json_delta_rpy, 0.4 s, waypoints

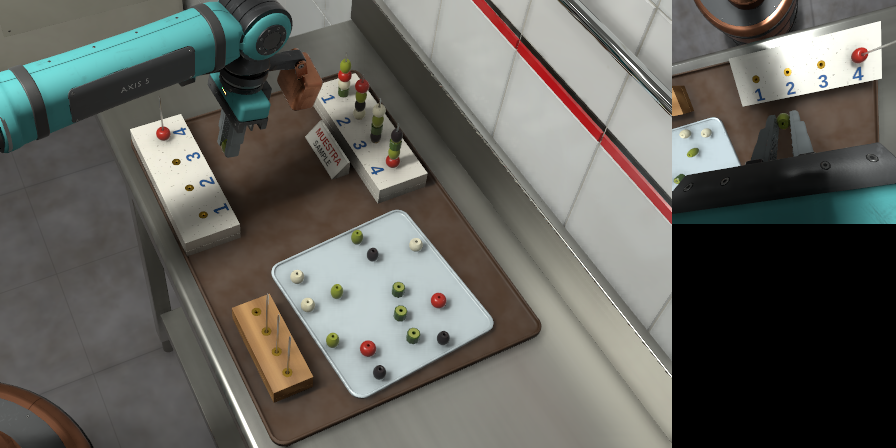R 649 -55 131, -20 5 -98, 26 97 -1, 17. Camera 109 -810 1132, 44 42 -79, 74 -67 5

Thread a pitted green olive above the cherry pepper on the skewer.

{"arm": {"position": {"x": -11.3, "y": 113.7, "z": 29.7}, "rotation": {"roll": 0.6, "pitch": 0.0, "yaw": 11.8}, "grip": 0.14}}
